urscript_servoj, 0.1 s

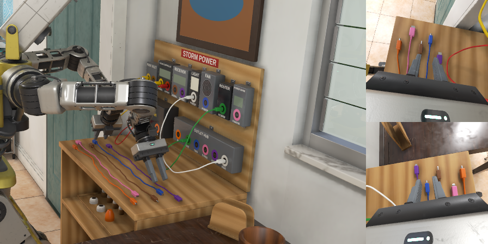R joints 100 41 -124 111 -110 96 -23, 415 -304 62, 8 -61 -79, -100 -9 -4, 28. L joints 97 15 -119 99 -95 102 -12, 406 167 60, 4 65 -76, 100 -8 -1, 30. Torso joints 377. Base. Camera -330 -1586 665, 52 81 -27, 85 -52 7
servoj([1.7461, 0.7157, -2.1557, 1.9311, -1.9233, 1.6774, -0.3989]) # right
rq_move(191) # right
servoj([1.6843, 0.2534, -2.0829, 1.7198, -1.6618, 1.7754, -0.2073]) # left
rq_move(186) # left
set_torso([0.377])
set_base([0.000, 0.000, 0.0000])

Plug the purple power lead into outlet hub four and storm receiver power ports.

servoj([1.7045, 0.7099, -2.1729, 1.7933, -1.9104, 1.6666, -0.4480]) # right
servoj([1.6356, 0.2097, -2.0818, 1.5634, -1.6612, 1.7523, -0.2406]) # left
